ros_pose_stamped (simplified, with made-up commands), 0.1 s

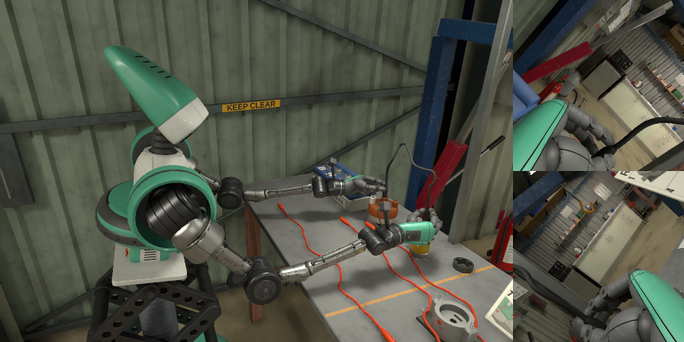R 786 -219 149, 79 61 2, 61 -79 3, 7, tips 21 35 124, 26 55 126, 6 58 125, -10 42 56, -22 42 51. L 783 -16 144, 61 -79 -8, -79 -61 -1, 7, tips 20 -35 125, 28 -56 127, 3 -58 126, -10 -43 56, -22 -42 51. Base. Camera 31 -903 673, 28 88 -39, 95 -31 -3
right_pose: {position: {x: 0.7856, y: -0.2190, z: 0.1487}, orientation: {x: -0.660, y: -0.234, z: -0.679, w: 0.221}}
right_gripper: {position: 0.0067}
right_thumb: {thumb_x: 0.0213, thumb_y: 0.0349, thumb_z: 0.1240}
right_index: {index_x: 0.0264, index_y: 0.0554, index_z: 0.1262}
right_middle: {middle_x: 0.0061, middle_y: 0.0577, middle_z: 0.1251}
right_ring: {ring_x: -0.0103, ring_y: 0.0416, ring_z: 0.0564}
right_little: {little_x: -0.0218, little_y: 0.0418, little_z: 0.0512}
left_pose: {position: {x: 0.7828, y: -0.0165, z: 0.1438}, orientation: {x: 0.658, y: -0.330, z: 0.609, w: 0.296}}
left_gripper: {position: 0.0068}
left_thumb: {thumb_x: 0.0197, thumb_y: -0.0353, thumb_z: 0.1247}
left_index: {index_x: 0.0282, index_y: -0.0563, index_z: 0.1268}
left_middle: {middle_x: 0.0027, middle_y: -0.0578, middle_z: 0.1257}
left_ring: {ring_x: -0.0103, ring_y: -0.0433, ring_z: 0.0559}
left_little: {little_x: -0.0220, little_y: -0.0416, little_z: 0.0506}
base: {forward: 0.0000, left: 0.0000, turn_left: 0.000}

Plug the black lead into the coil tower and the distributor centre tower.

right_pose: {position: {x: 0.7889, y: -0.2189, z: 0.1263}, orientation: {x: -0.672, y: -0.231, z: -0.667, w: 0.223}}
right_gripper: {position: 0.0000}
right_thumb: {thumb_x: 0.0200, thumb_y: 0.0690, thumb_z: 0.1069}
right_index: {index_x: 0.0192, index_y: 0.0351, index_z: 0.1166}
right_middle: {middle_x: 0.0049, middle_y: 0.0406, middle_z: 0.1159}
right_ring: {ring_x: -0.0104, ring_y: 0.0427, ring_z: 0.0559}
right_little: {little_x: -0.0211, little_y: 0.0410, little_z: 0.0518}
left_pose: {position: {x: 0.7857, y: -0.0172, z: 0.1255}, orientation: {x: 0.668, y: -0.328, z: 0.598, w: 0.299}}
left_gripper: {position: 0.0000}
left_thumb: {thumb_x: 0.0199, thumb_y: -0.0716, thumb_z: 0.1064}
left_index: {index_x: 0.0185, index_y: -0.0340, index_z: 0.1168}
left_middle: {middle_x: 0.0050, middle_y: -0.0392, middle_z: 0.1157}
left_ring: {ring_x: -0.0105, ring_y: -0.0433, ring_z: 0.0550}
left_little: {little_x: -0.0214, little_y: -0.0411, little_z: 0.0510}
base: {forward: -0.0001, left: 0.0001, turn_left: 0.000}
